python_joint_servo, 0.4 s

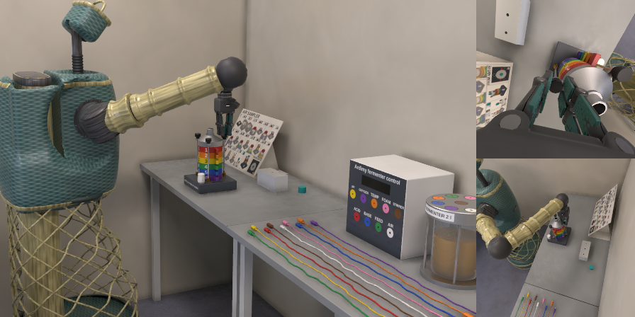R joints 118 36 70 110 -70 -80 160, 670 -66 251, 0 0 -100, -100 1 0, 22. Torso joints 570. Base. Camera -618 -2487 780, 48 85 -23, 87 -49 2
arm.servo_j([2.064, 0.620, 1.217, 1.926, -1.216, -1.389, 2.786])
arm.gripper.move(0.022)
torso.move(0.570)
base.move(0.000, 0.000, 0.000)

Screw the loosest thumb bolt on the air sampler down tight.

arm.servo_j([2.066, 0.620, 1.214, 1.928, -1.215, -1.387, 2.798])
arm.gripper.move(0.038)
